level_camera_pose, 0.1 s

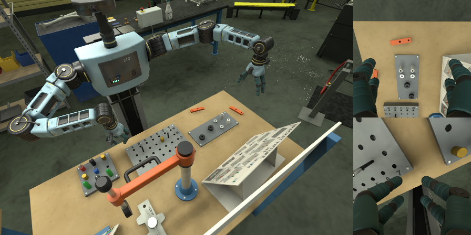R -328 739 528, 0 99 12, -100 0 -5, 29, tips 19 -23 131, 19 22 131, -19 22 131, -19 -22 131. L 364 611 763, 0 100 0, 54 0 -84, 112, tips 19 66 131, 19 -66 131, -19 -66 131, -19 66 131. Base. Camera 862, -4 74 67, 100 5 0
R418685382500599512400500495029t500500500i500500500m500500500r500500500 L591653441500600500554500416112t500500500i500500500m500500500r500500500 B500500500

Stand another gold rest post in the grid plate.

R402685377499599515400500494029t500499500m500499500r500501500
